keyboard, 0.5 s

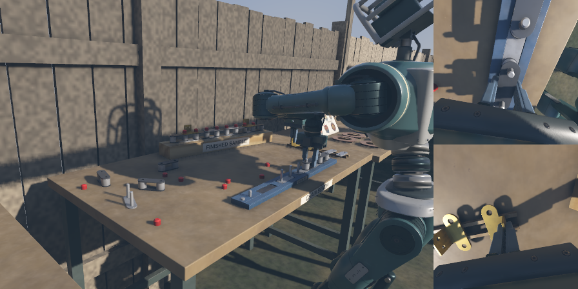R 426 383 1632, 1 100 0, -74 1 67, 4. L 390 379 1213, 1 100 1, 74 0 -67, 30. Base. Camera 417, 1 25 97, 100 -3 0

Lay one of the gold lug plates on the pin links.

R> r52 x4 L> z16
